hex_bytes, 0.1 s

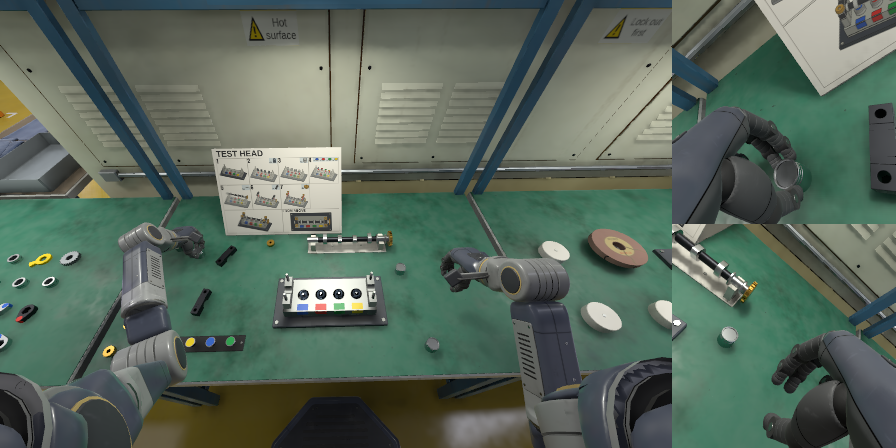R 287 558 302, 0 100 0, -4 0 100, 28, tips 15 25 124, 24 68 125, 6 68 126, -10 40 66, -21 40 59. L -461 682 474, 0 100 0, 11 0 -99, 23, tips 15 -29 124, 24 -67 125, 6 -67 125, -10 -40 61, -21 -40 55. Base. Camera 710, 0 75 66, 100 0 0

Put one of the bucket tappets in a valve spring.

800800800800800800B5B8008008008008008008008008008008008008008008008007FF7F3800800800EC68008008008008008008008008008018017E97F97FF7EC800800800
